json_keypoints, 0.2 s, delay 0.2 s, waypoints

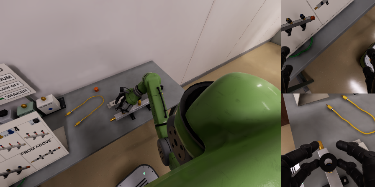R 457 -167 160, 32 63 -71, 89 -45 0, 28, tips 18 -22 147, 18 22 147, -18 22 146, -18 -22 146. L 347 431 109, 50 -35 -79, -73 -66 -18, 126, tips 18 74 147, 18 -74 147, -18 -74 147, -18 74 147. Base. Head -37 52. Camera 92 -45 745, 49 -37 -79, -60 -80 0
{"right": {"points": [418.9, -242.4, 245.3, 436.0, -156.2, 160.2, 478.4, -177.9, 160.1], "thumb": [18.4, -22.1, 146.9], "index": [18.4, 21.5, 146.7], "middle": [-18.4, 22.1, 146.3], "ring": [-18.4, -22.1, 146.4]}, "left": {"points": [286.1, 473.0, 203.6, 293.1, 383.3, 95.7, 400.2, 479.2, 121.9], "thumb": [18.4, 74.0, 146.6], "index": [18.4, -74.1, 146.5], "middle": [-18.4, -74.1, 146.5], "ring": [-18.4, 74.1, 146.5]}, "base": [0.0, 0.0, 0.000], "head": [-0.648, 0.905]}

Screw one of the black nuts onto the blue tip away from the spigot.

{"right": {"points": [417.8, -247.2, 213.1, 434.5, -161.0, 127.9, 477.1, -182.7, 127.7], "thumb": [18.4, -22.0, 146.3], "index": [18.4, 21.6, 146.5], "middle": [-18.4, 19.8, 146.2], "ring": [-18.4, -19.5, 145.7]}, "left": {"points": [285.9, 472.4, 203.9, 293.1, 382.8, 95.9, 400.0, 478.8, 122.2]}, "base": [0.3, 0.7, 0.001]}
